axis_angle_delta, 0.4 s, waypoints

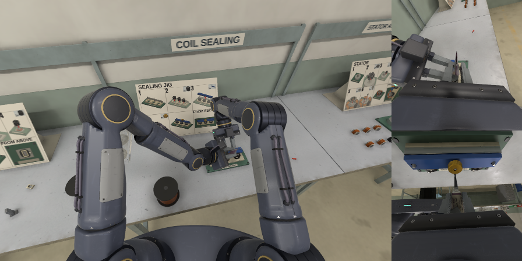R 472 -158 105, -69 -22 -69, 31 -95 0, 26. L 454 -158 134, 42 -77 -47, -90 -29 -32, 18. Base. Head 0 49. Camera 52 0 740, 66 0 -75, 0 -100 0

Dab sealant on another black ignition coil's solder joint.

right position: 0.4 0.2 -0.5; gripper: 2.4
left position: 0.3 0.1 -0.6; rotation: -0.69 -0.66 -0.31 0.1
head: -0.2 0.0
